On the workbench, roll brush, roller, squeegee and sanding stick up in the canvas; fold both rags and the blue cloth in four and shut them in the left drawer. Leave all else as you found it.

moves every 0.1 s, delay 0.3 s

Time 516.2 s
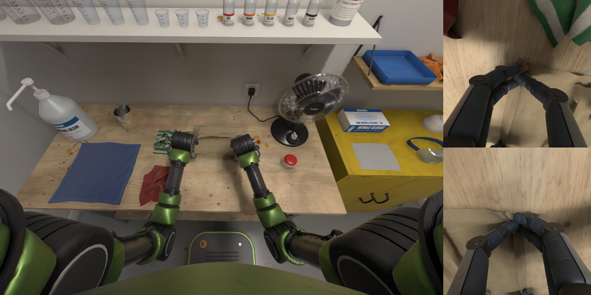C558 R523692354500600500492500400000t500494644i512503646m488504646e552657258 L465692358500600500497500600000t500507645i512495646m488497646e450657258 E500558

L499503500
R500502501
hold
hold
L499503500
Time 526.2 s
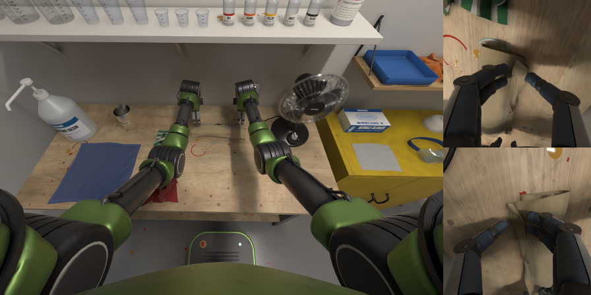C558 R528683409499598483493483402027t500477645i512522646m488522647e544624315 L468681407501598483492517598027t500523646i512479647m488478647e457627313 E500558

R500497499 L500498499501500500500
L500498499501500500500
hold
hold
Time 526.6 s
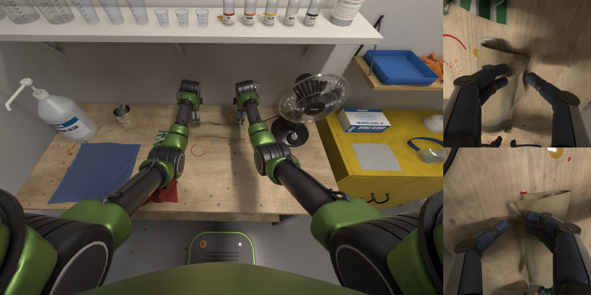C558 R528683409499599484493484402026t500478645i512521646m488521647e544625315 L468681407502599484492516598027t500522646i512479647m488479647e457628313 E500558

hold
hold
hold
hold
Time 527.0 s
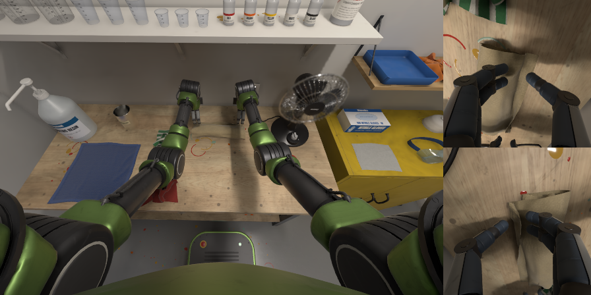C558 R528682409499599484493484402026t500478645i512521646m488521647e544625315 L468681407502599484492516598027t500522646i512479647m488479647e457628312 E500558

R499497496501500499500t500492500i500508500m500508500 L501498496t500507500i500493500m500493500
R498496494502500499500t500484500i500516500m500516500 L501498494501501500500t500516500i500485500m500484500
R497495491502500500500t500477500i500523500m500523500 L503497492502502501500t500523500i500477500m500477500
R497494489502500500500t500476500i500524500m500524500 L504495490503502501500t500524500i500476500m500476500
R497493488503500500500 L505495489503502501500
R497494487503500500500 L505495489503502500500
R496495487503500500500 L505496489503502500500i500496499
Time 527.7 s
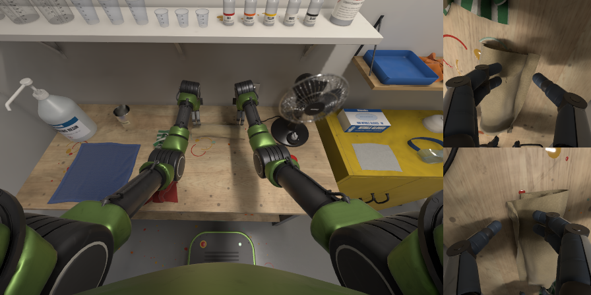C558 R527681408500599486493486401054t500463646i512535647m488535647e544627313 L468680406501599485493515599055t500537646i512465647m488465647e457630311 E500558

R496496487503500500500 L505497490503503500500
R495496487503500500500 L506498490503503500500m500499500
R495498486503500500500 L506499490503503500500
R495499486503500499500 L507499490503502500500
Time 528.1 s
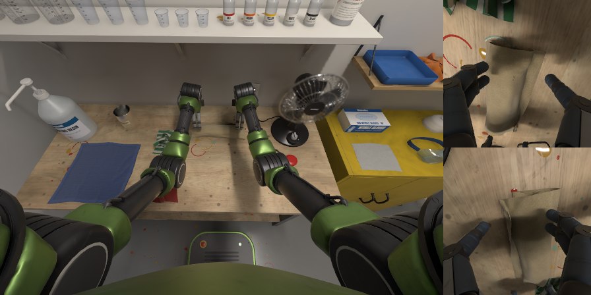C558 R526680404499599489493489401086t500447646i512551647m488551647e544632308 L470679403500599489495511599086t500553646i512449647m488449647e457634306 E500558

R495499486503499499500 L507499490503502500500
R495499486503499500500 L508499491503503500500
R495499487503499500500 L508500491503503500500
R495500487503500500500 L508499491503503500500
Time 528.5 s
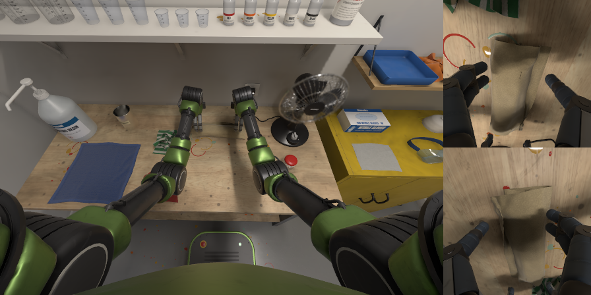C558 R524679400500600493493493400087t500447646i512551647m488552647e543637303 L472679400500600493498507600088t500553646i512448646m488449647e458637302 E500558

R494499487503500500500 L508499491503502500500
R495499488502499500500 L507499492503502500500
R495499490502499500500 L507499494502502500500
R496500492 L506500495502502500500
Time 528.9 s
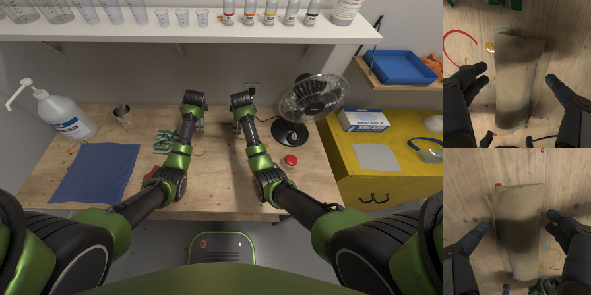C558 R523679396500600497494497400087t500447646i512551647m488552647e543640297 L475679397500600497502503600088t500553646i512448646m488449647e458640298 E500558

R497500494502500500500 L504499497
L502499498
L501499498
hold
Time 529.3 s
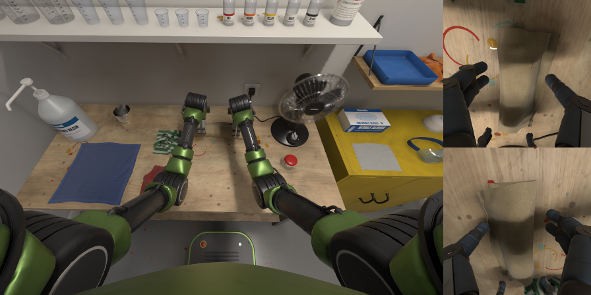C558 R521679392500600500494500400087t500447646i512551647m488552647e543643294 L477679395500600499504501600088t500553646i512448646m488449647e459642295 E500558

R500499499
hold
L500500499
R500502498 L500502499
R501505498 L500505499
R501509498 L500508499
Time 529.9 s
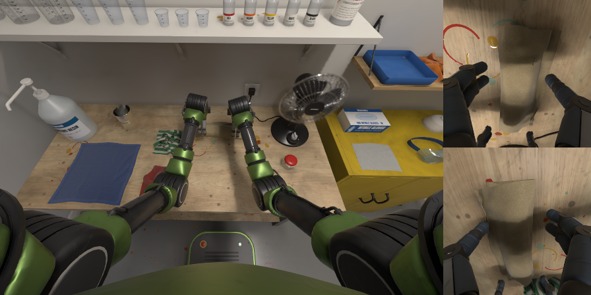C558 R520679392500600501494501400087t500447646i512551647m488552647e543644293 L478678395500600500505500600088t500553646i512448646m488449647e459643295 E500558

R502511498499500500500 L501510498
R502513497 L501511498
R502513497 L501512498
R501512497 L500511499
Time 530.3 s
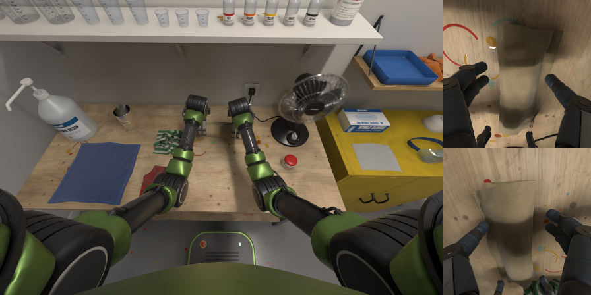C558 R521681391500600501494501400087t500447646i512551647m488552647e543644292 L478681395500600500505500600088t500553646i512448646m488449647e459643294 E500558

R501510498 L500510498
R501508498 L500507499
R501506498 L501505499
hold
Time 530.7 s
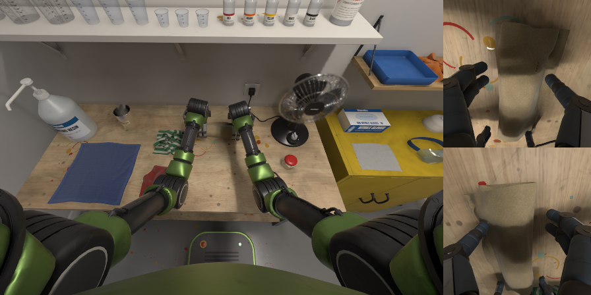C558 R521686391500600500494500400087t500447646i512551647m488552647e544645291 L478685395500600500505500600088t500553646i512448646m488449647e459643294 E500558

hold
hold
R500499500t500496500i500505500m500505500
R500500501t500487500i500513500m500513500 L499500499
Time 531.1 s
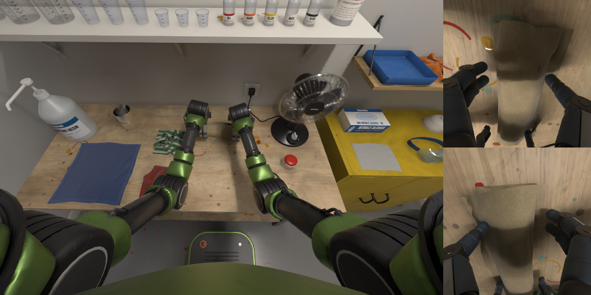C558 R521688390500600500494500400087t500447646i512551647m488552647e544645290 L479687395500600500505500600088t500553646i512448646m488449647e459644293 E500558

R500500503t500486500i500514500m500514500 L499501499
R500500503i500510500 L500502499
R500500504 L500502499500500499500
R500500504 L500502499
R500501504 L500502498
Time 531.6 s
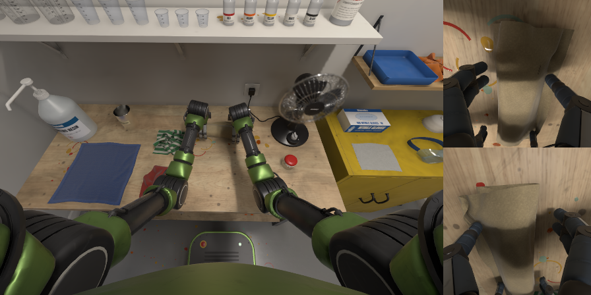C558 R521688391500600500494500400112t500434646i512564647m488564647e544645291 L478687395500600500505500600088t500553646i512448646m488449647e459644293 E500558

R500501503 L500503498
R500501503 L500503499
R500501503 L500503499
R500502503 L500502499
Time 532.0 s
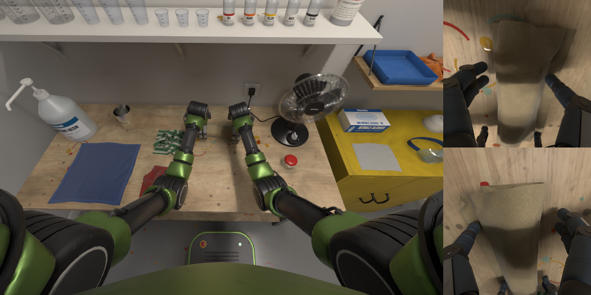C558 R521689393500600500494500400117t500432646i512567647m488566647e544644292 L478688395500600500505500600088t500553646i512448646m488449647e458644293 E500558

R500502503 L500502499
R500502502 L500502499
R500502502
L500501498
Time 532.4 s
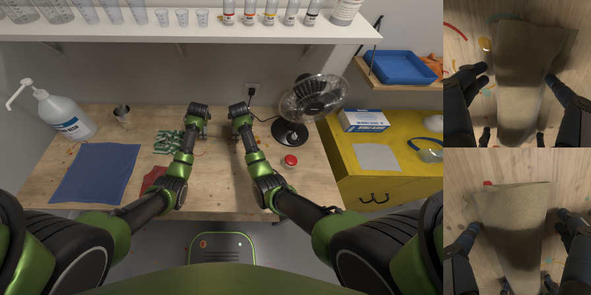C558 R521690394500600500494500400117t500432646i512567647m488566647e544643294 L478690395501600500505500600088t500553646i512448646m488449647e458644293 E500558

R500500501
hold
hold
hold
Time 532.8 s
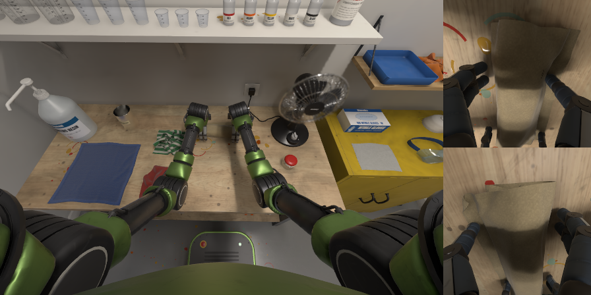C558 R521691395500600500494500400117t500432646i512567647m488566647e543642294 L478690394501600500505500600088t500553646i512448646m488449647e458644293 E500558

Rt500504500i500496500m500497500 Lt500497499i500505500m500503499
Rt500505500m500496500 Lm500504499
R500500498t500505500i500496500 Lt500496500i500506500m500505500
Rt500505500i500496500m500496500 Lt500494500i500506500m500506500
Rt500505500i500496500 Li500505500m500506500
Rt500504500i500496500m500497500 Lt500495500i500505500m500505500
